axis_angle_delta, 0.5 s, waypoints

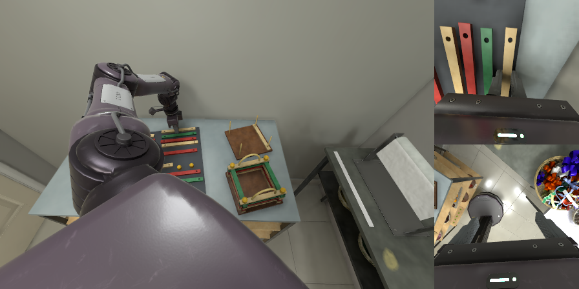R 381 -342 415, 0 0 -100, 0 -100 0, 110. L 340 681 20, 0 0 -100, 53 85 0, 16. Base. Head 50 52. Camera 103 60 696, 39 47 -79, 77 -64 0

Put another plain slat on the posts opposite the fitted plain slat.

right position: 0.0 0.0 0.0; rotation: -0.73 -0.68 -0.02 0.1
left position: 0.0 0.0 1.4; gripper: 0.0
base: 0.0 0.0 0.0
head: -0.1 0.0
